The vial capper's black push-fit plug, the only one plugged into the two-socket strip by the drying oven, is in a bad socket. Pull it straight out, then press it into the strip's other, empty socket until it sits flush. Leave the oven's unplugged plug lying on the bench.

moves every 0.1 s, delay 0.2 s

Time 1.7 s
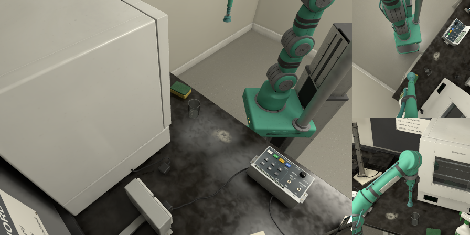C551 R546615463500600500497500400040e626592467

hold
R499501498
R498502494500501501500
R496505487500503503500
R494508479499504505500
R493512472498505507500
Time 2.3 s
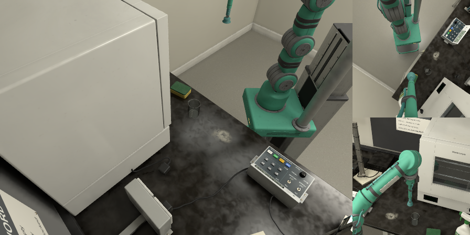C551 R545617460498600500495500400040e627592467

R491514467497506507500
R491515463495507508500
R490518460494507508500
R491520457493508509500
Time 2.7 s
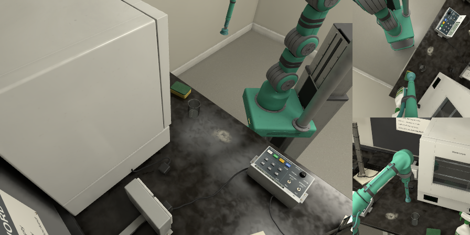C551 R541624443486599496485494401040e633592469

R491522454491508508500
R492522453490508508500
R491523454489508508500
R491523454488508507500
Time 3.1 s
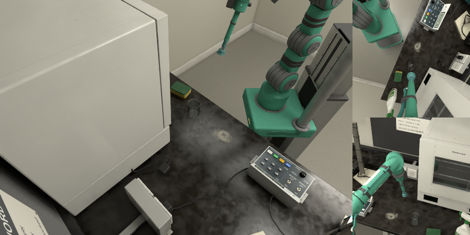C551 R537634422474596488475481405040e638593472

R491524454487508506500
R491525454486508506500
R491525455486508506500
R491525455485508505500
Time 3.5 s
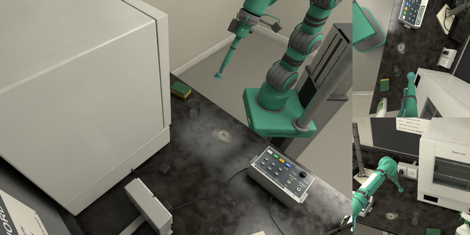C551 R534644404464590476467464413040e639594475

R490525455484507504500
R490526456484507504500
R489526456483507504500
R488526456482507503500
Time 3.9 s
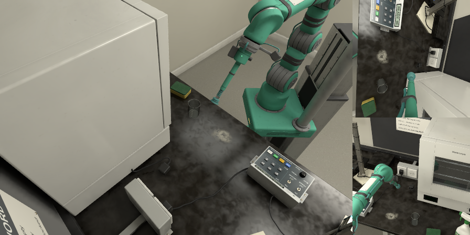C551 R529657381454580461460442429040e637595475

R487527458482507503500
R487527459482506503500
R486525461481506503500
R486524464481506502500
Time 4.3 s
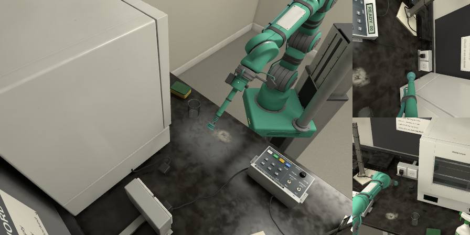C551 R524668362447566446456425451040e632596470

R488518473485504502500
R491513481489503501500
R493510485490503501500
R493509485491502501500
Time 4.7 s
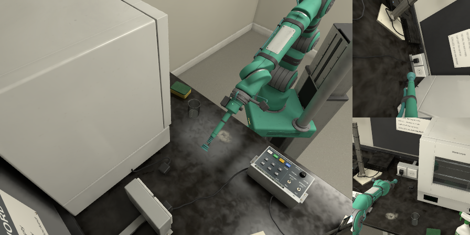C551 R519676350442553438454416471040e625598463

R491512481489502501500
R488516475484503501500
R485519472481504502500
R483518473481505503500
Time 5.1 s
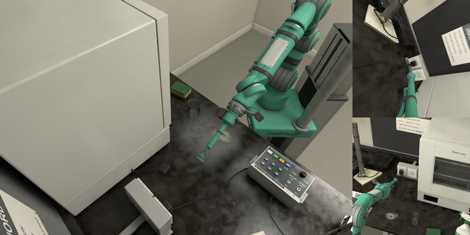C551 R515683341439540432454412490040e618602456

R483517476482505504500
R484516478482505504500
R485514481483505504500
R486511485485505505500
